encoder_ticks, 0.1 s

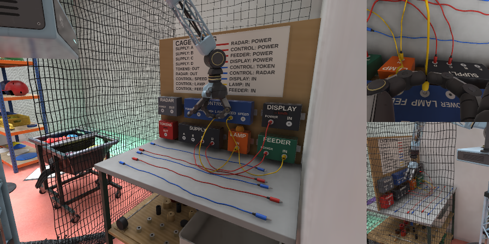R joints -45 63 -28 91 -128 -33 40, 734 325 200, 9 7 -99, -61 79 0, 0, tips 0 -16 157, 30 127 155, 0 8 159, -30 126 156. Torso joints 792. Base. Camera 227 -479 390, 38 90 -22, 92 -39 0
1541,2769,1728,3082,590,1672,2498,0,0,-16,157,30,127,155,0,8,159,-30,126,156,792,0,0,2048

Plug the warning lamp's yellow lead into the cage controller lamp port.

1543,2765,1731,3090,592,1678,2486,0,0,-14,156,30,129,153,0,5,157,-30,126,156,792,0,0,2049
